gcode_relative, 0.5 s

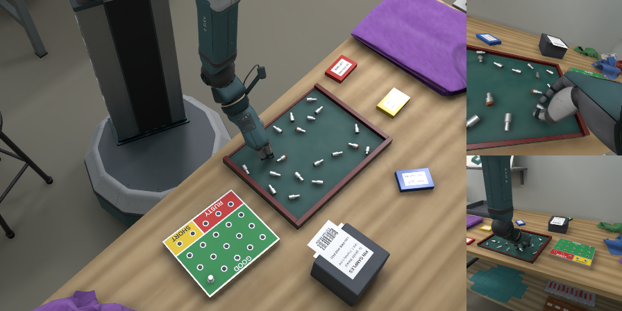R 520 193 23, 4 36 -93, 99 -12 -1, 10, tips 16 29 125, 15 64 126, 6 44 74. Camera 1164 -145 1133, -50 19 -84, 38 93 -1

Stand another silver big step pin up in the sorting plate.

G91 G1 X0.0 Y0.0 Z0.0 A0.0 B0.0 C0.0 S0.0
M100 (thumb) -0.5 8.5 0.1
M100 (index) 1.0 -10.0 0.2
